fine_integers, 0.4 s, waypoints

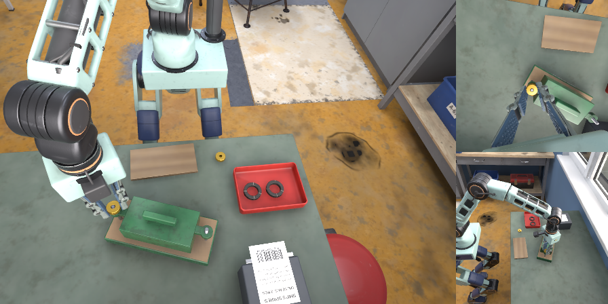R 556 -139 110, 0 0 -100, -41 91 0, 25. Base. Camera 798 15 660, -53 15 -84, 13 99 9
55590,-13903,11024,6621,-30704,21,2490,0,0,0

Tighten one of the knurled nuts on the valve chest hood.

55483,-13620,10750,4141,-31061,54,3811,-9,5,0
